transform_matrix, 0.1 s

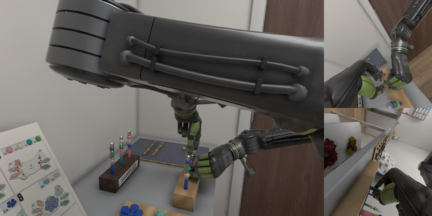R 482 248 70, 46 81 -37, -87 50 0, 0, tips 17 35 124, 17 56 126, 7 45 63, -10 43 56, -22 42 51. L 482 250 153, -1 1 -100, -83 56 2, 20, tips 15 -29 124, 23 -64 126, 6 -64 125, -10 -40 66, -21 -39 59. Base. Camera -65 479 404, 95 -22 -21, -22 -97 3
right matrix: -0.186 -0.869 0.459 0.482 -0.318 0.495 0.809 0.248 -0.930 0.005 -0.368 0.070; gripper: 0.000; thumb: 0.017 0.035 0.124; index: 0.017 0.056 0.126; middle: 0.007 0.045 0.063; ring: -0.010 0.043 0.056; little: -0.022 0.042 0.051
left matrix: -0.556 -0.831 -0.013 0.482 -0.831 0.556 0.009 0.250 0.000 0.016 -1.000 0.153; gripper: 0.020; thumb: 0.015 -0.029 0.124; index: 0.023 -0.064 0.126; middle: 0.006 -0.064 0.125; ring: -0.010 -0.040 0.066; little: -0.021 -0.039 0.059
base: 0.000 0.000 0.000

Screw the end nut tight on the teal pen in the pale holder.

right matrix: -0.186 -0.869 0.459 0.482 -0.319 0.495 0.808 0.248 -0.929 0.004 -0.369 0.069; thumb: 0.019 0.050 0.119; index: 0.018 0.042 0.120
left matrix: -0.281 -0.960 -0.011 0.483 -0.960 0.281 0.011 0.249 -0.007 0.013 -1.000 0.153; index: 0.023 -0.065 0.126; ring: -0.010 -0.040 0.065; little: -0.021 -0.039 0.060
